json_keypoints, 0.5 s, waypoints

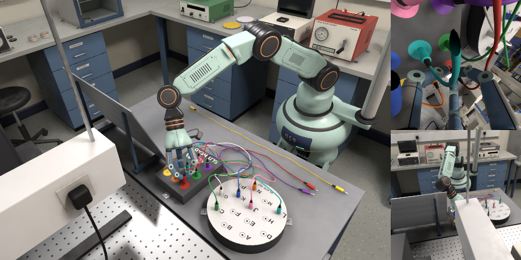R 652 -80 83, 33 53 -78, 44 64 63, 14, tips 0 -23 146, 11 1 144, -10 0 143. Base. Camera 1043 399 766, -53 -57 -63, -70 71 -4
{"arm": {"points": [612.6, -143.9, 176.9, 644.6, -90.7, 72.8, 659.6, -69.0, 94.0], "thumb": [0.0, -23.4, 146.1], "index": [11.5, 0.9, 143.9], "middle": [-9.9, 0.3, 142.9]}, "base": [0.0, 0.0, 0.000]}

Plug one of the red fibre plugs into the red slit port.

{"arm": {"points": [614.9, -142.8, 168.3, 650.0, -85.3, 68.5, 658.9, -72.4, 81.1], "index": [-4.6, -0.6, 136.1], "middle": [5.2, -1.7, 134.7]}, "base": [0.1, 0.0, 0.000]}
